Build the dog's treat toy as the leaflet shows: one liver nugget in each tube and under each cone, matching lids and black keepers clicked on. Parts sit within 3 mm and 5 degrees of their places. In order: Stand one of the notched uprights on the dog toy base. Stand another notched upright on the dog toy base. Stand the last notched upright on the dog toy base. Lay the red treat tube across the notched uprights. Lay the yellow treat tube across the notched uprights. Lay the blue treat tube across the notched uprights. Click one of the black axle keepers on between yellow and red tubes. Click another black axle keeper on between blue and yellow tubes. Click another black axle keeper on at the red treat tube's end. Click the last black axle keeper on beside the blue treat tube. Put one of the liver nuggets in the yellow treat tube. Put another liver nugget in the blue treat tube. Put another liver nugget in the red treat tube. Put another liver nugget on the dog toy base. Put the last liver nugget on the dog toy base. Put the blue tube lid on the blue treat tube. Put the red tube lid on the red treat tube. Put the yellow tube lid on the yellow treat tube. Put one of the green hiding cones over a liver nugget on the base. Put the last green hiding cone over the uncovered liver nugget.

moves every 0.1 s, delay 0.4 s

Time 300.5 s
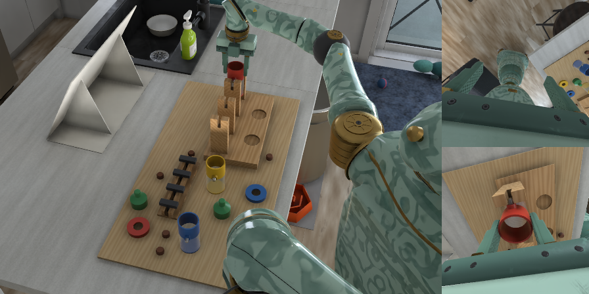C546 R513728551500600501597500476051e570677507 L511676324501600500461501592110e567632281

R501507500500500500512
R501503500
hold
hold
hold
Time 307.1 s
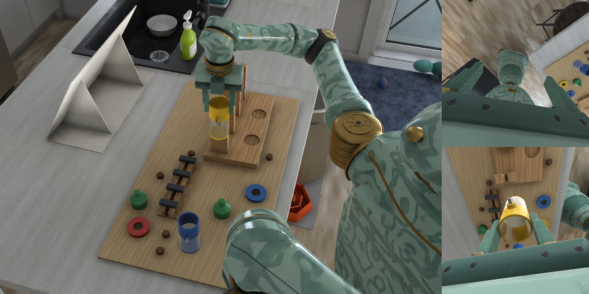C546 R499705484500600500599500487051e563675506 L511676324501600500461501592110e567632282

R509494553501503500500e509491498
R509494552501503500500e503494499
R509496549501503500500
R507501537501503500500
R504506524
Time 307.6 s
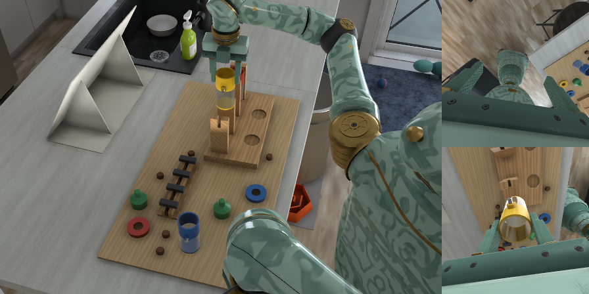C546 R504701510500600500598500481051e573667506 L511676324501600500461501592110e567632281

R502510513
R501512507500500500500
R501508503
hold
hold
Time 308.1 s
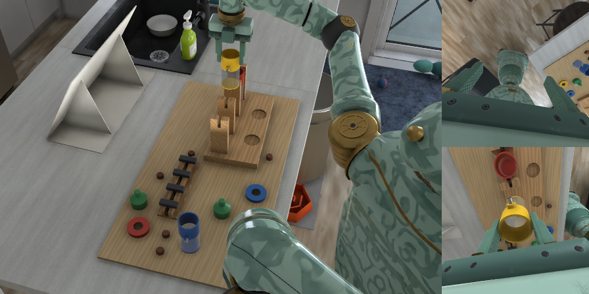C546 R508702529500600501597500477051e573665505 L511676324501600500461501592110e567632281

R500500499
R500502499500501500500
R500510499
R500520500501501501500
R500531500503501500500e506520502
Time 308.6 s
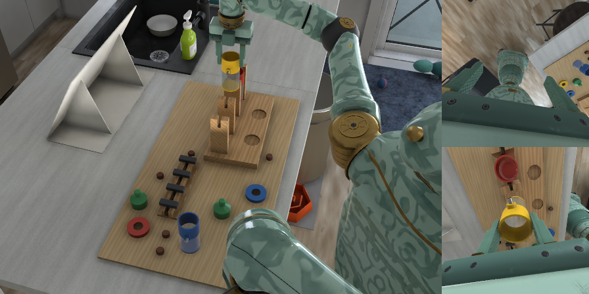C546 R508705531500600501597500477051e573667506 L511676324501600500461501592110e567632281

R501537500504501499500e505521502
R500532500505500499500e505517501
R500523501504500500500
R500514500502500500500
R501508499
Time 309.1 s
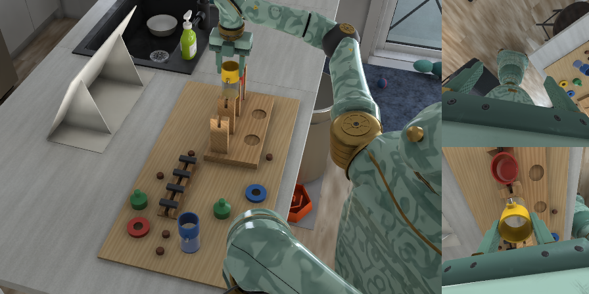C546 R508715530500600503597500475051e575671506 L511676324501600500461501592110e567632281

hold
R500502498
R500502498499500500500
R500504499497500501500
R500506501495500501500
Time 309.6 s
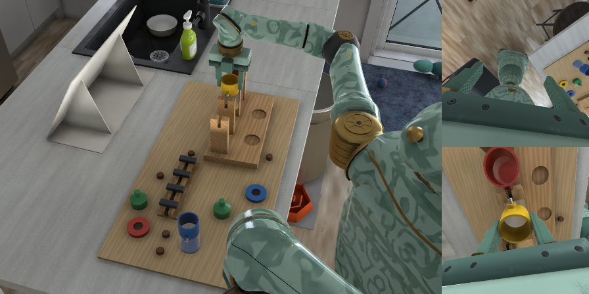C546 R508725530501600508597501475051e576677507 L511676324501600500461501592110e568632282

R501508502495500501500
R501505501
hold
R500499500
hold
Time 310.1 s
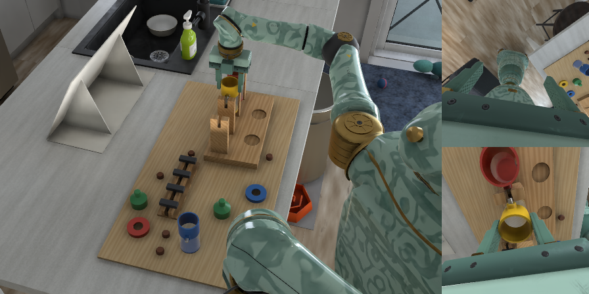C546 R508727530500600503597500475051e576678507 L511676324501600500461501592110e567632282

R500500500
R500505500
R500510499
R500510499
R501507500500500500512
hold
R501501500
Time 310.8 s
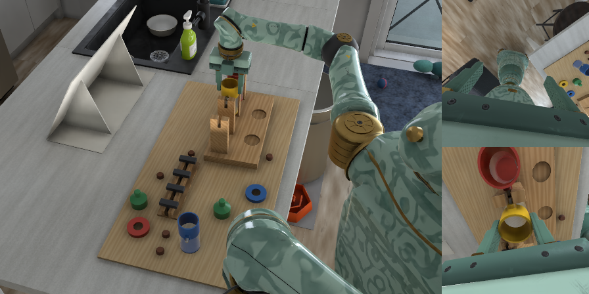C546 R508729531500600501597500475051e576679507 L511676324501600500461501592110e567632282

hold
hold
hold
R500490500e499499500
R500480499e499495500
R500473497
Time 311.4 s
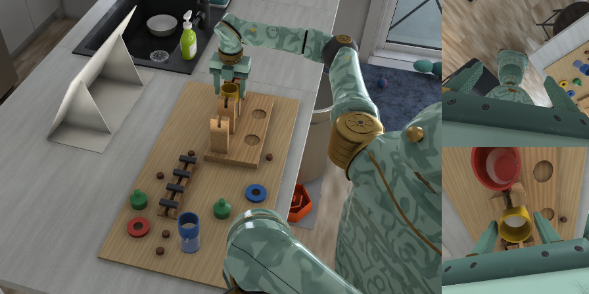C546 R508733530500600501597500475063e576680507 L511676324501600500461501592110e567632282

R499472493500499500500
R498478487
R496486480500499500509
R493496468500499500500
R489502456500498500500e495508501
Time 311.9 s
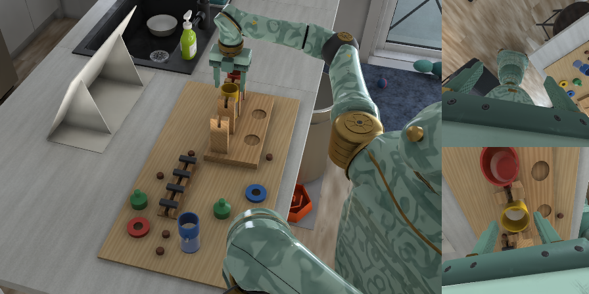C546 R508726530500600501597501475063e576678507 L511676324501600499461501592110e567632282

R488506449e491511501
R488506448499498500500e488511501
R488507448499498500500
R487506447499498500500
R488507447499498500500
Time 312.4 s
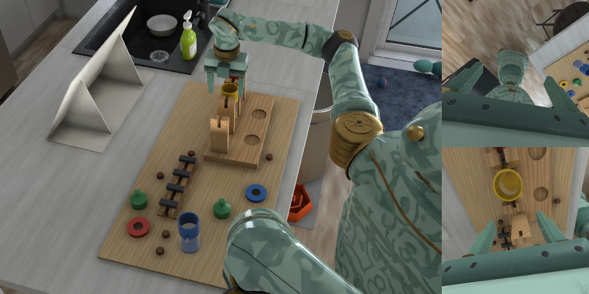C546 R503720514499600502598501478072e575676507 L511676324501600499461501592110e567632282

R488507447499497500500e474505498
R487507447e470506497
R487507447500498500500e465505495
R487506447500498500500e463501493
R488506447499498500500e461499490
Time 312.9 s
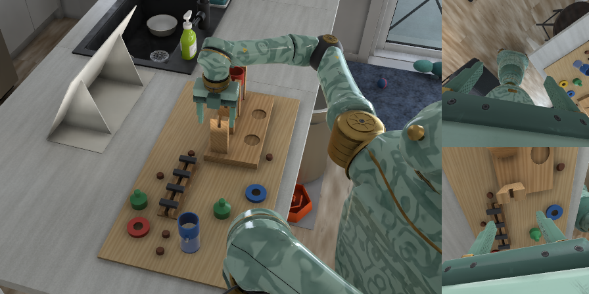C546 R497724487499600501598501481072e566680507 L511676324501600499461501592110e567632281

R488506447499498500500
R487507447499497500500
R487507447
R487507447499498500500
R487507448499498500500
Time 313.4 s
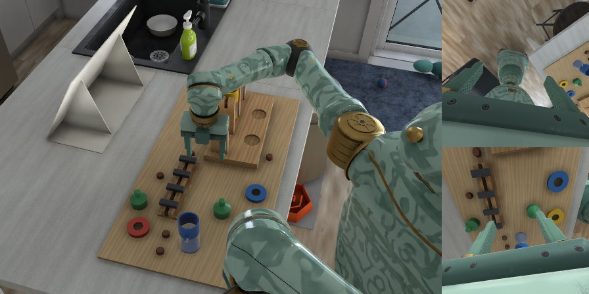C546 R490728459499600501599501485072e548681504 L511676324501600499461501592110e567632282

R488507450499498500500e460496471
R491508460499498501500
R493508473
R496512485
R498512492
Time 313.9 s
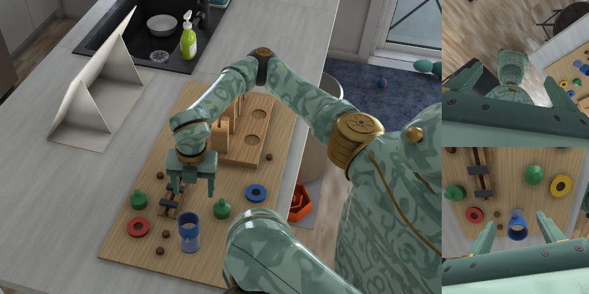C546 R482731432500600501599500489072e525680493 L511676324501600499461501592110e568632282

R499509497
hold
hold
hold
R501506501500500499500
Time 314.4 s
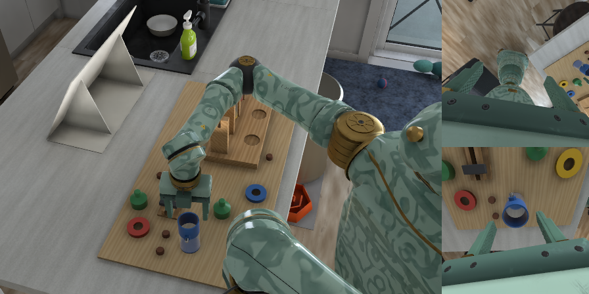C546 R480737422499600500600501490072e515680484 L510676324501600499461501592110e567632282

R501513501
R501518501
R500520500
R500517500
R501512500
hold
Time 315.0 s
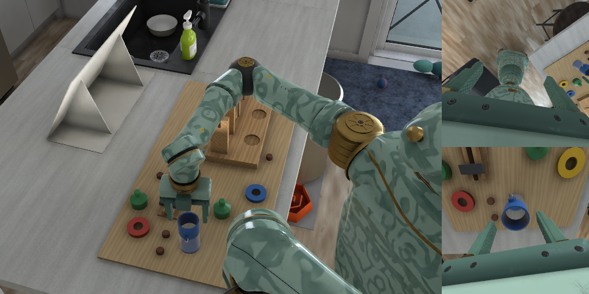C546 R480739422500600500600500490072e515681484 L511676324501600500461501592110e567632281

hold
R500500500
R500500500500500500466
hold
hold
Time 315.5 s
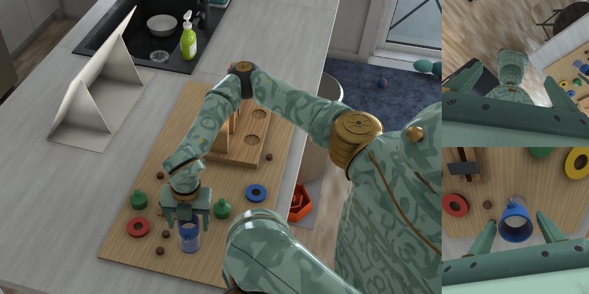C546 R480747422500600500600500491072e515684484 L510676324501600500461501592110e567632281

hold
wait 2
R501490501
R501480503
R503474509
R506474518
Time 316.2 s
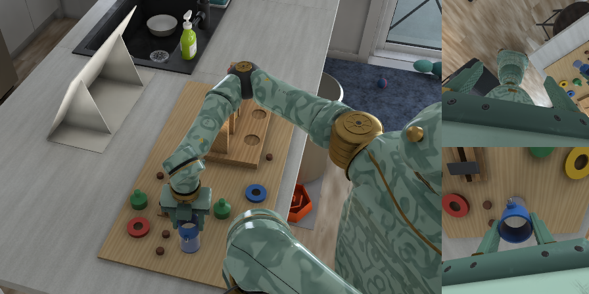C546 R480747422500600500600500490051e515684484 L511676324501600500461501592110e567632282

R508474532501501500500
R511474542501502500500
R512473547500503500500
R513473548500503499500
R512473547
